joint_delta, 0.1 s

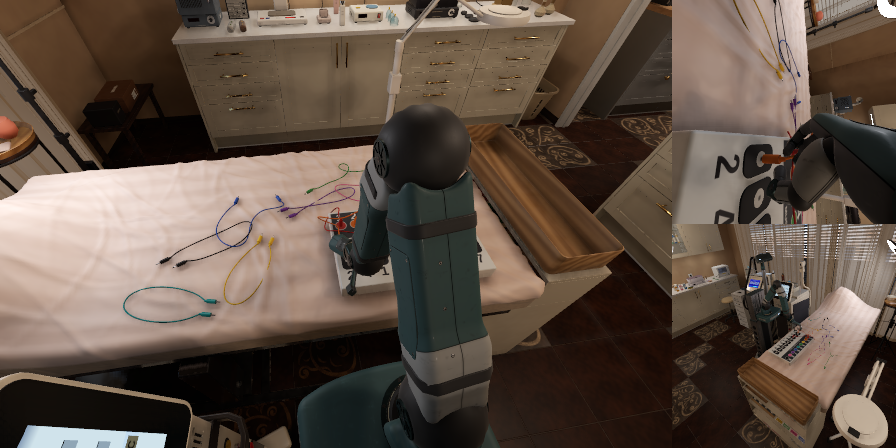R joints -3 30 140 -38 -46, 508 6 82, 33 -42 -85, 79 61 0, 9, tips 17 30 106, 18 65 108, 6 44 73. Torso joints 620. Base. Head -12 49. Camera 16 156 798, 64 -14 -75, -21 -98 0

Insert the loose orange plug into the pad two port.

R506483483569578501t500500500i500500500m500500501 B500500500
